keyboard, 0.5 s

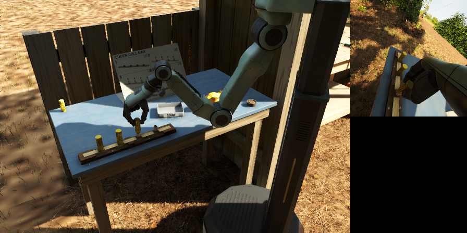R -185 687 1056, -2 100 -2, -99 -2 -11, 17, tips 19 36 148, 31 71 150, 8 73 149, -14 52 68. Base. Camera 1641, -1 53 85, 100 2 0

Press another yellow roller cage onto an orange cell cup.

> f15 x15 thumb 1 0 0 index -1 -1 0
